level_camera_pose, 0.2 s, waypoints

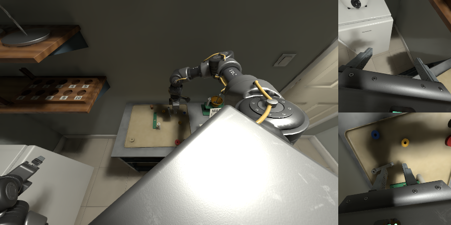R 44 686 528, 0 100 0, 3 0 -100, 40. L -547 474 67, -61 69 38, 54 0 84, 110. Base. Head -41 54. Camera 812, 0 81 59, 100 0 0
R511672382500600500503500400040 L363619267439569538554500584110 B500500500 E500500

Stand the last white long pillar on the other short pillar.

R490675366500600500504500400040 L363619267439570538553500585110 E502500
